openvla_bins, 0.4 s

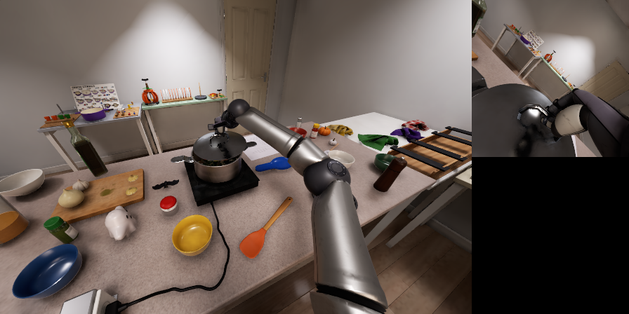R -72 -86 650, -19 68 71, -38 -72 58, 0, tips 13 37 102, 18 42 105, 6 40 102, -10 40 100. Base. Head -24 35. Camera 1466, 0 -81 -58

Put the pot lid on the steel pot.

122 126 130 128 128 130 0 128 128 128 128 128 128 128 128 128 128 128 128 128 128 128 128 128
